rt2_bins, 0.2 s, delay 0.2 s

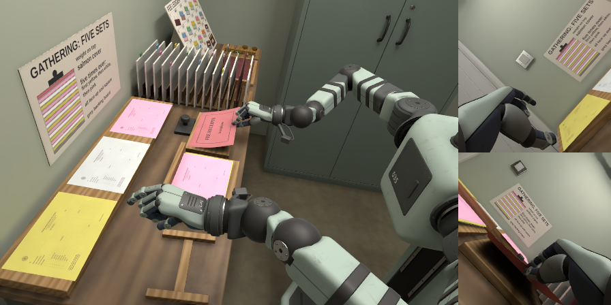R 550 -236 62, 71 1 -71, 71 1 71, 0, tips 12 34 105, 14 44 106, 5 37 58, -8 35 51. L 658 248 165, 71 0 -70, -70 0 -71, 40, tips 12 -3 104, 13 -75 105, 5 -37 62, -8 -34 55. Base. Camera 513 591 610, 4 -78 -63, -98 -14 11

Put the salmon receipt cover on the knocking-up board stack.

0 135 136 153 128 117 128 255 128 128 128 128 128 128 128 128 128 128 128 128 128 128 128 128 128 128 128 128 128 128 128 128 128 128 128 128 128 128 128 128 128 128
